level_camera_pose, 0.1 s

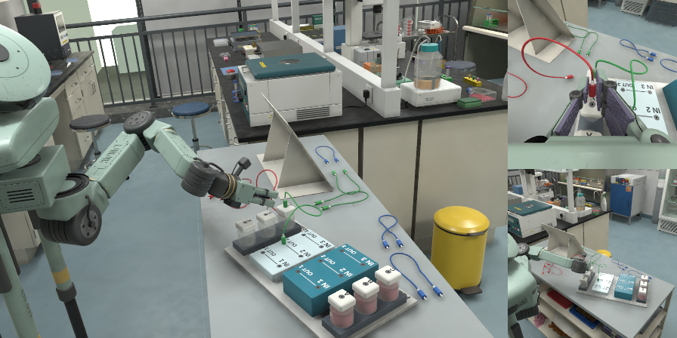R -10 606 1155, 67 53 52, 61 0 -79, 11. Base. Camera 750, -3 41 91, 100 8 0
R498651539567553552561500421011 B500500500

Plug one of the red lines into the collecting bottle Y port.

R498651539567553552561500421009
